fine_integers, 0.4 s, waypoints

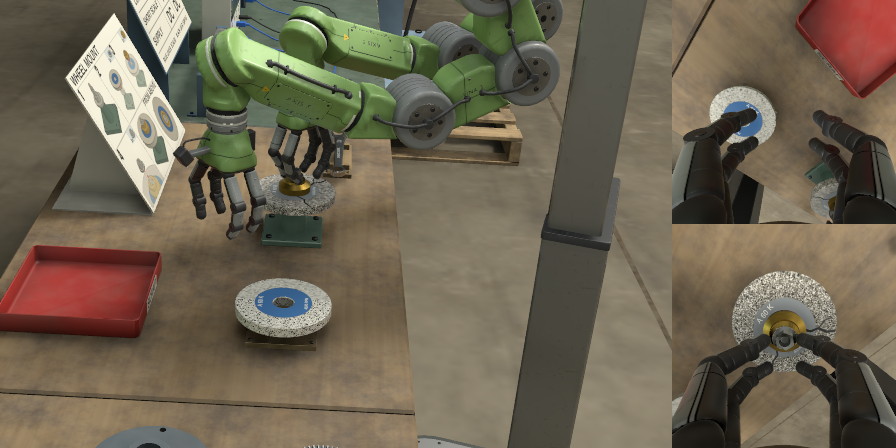R 376 97 134, 0 0 -100, -51 -86 0, 27, tips 18 -22 146, 18 21 147, -18 22 146, -18 -21 146. L 398 393 173, 0 0 -100, 85 -53 0, 62, tips 18 39 147, 18 -39 147, -18 -39 147, -18 39 147. Base. Camera -144 1710 895, 24 -86 -45, -95 -29 6
37571,9673,13434,30269,-8347,-54,2736,1842,-2190,14602,1842,2146,14664,-1842,2155,14596,-1842,-2118,14603,39785,39257,17330,27434,15306,3,6188,1842,3916,14663,1842,-3872,14682,-1842,-3872,14681,-1842,3873,14680,0,0,0

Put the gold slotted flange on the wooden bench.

38887,10480,13388,23435,-20855,-85,2801,1842,-2184,14610,1842,2161,14673,-1842,2130,14581,-1842,-2092,14582,39815,39189,17235,27433,15306,-1,6224,1842,3862,14683,1842,-3904,14684,-1842,-3904,14684,-1842,3906,14683,16,-25,-5
